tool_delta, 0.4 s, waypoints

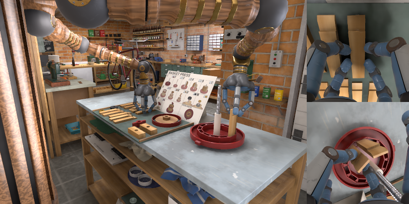R 368 298 871, -13 94 -32, -92 0 40, 8, tips 0 -15 178, 117 0 177, 0 13 178, -116 0 177. L -63 413 1289, 0 100 0, 99 0 -15, 38, tips 0 31 177, 28 -5 176, 4 -27 176, -29 4 176. Base. Camera 439, 0 27 96, 100 2 0

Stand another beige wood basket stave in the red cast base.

R500500500500501500492t500510494i500500500m499485491r500500500 L500500498501499500485t500490495i490512496m490510496r512491495 B500500500
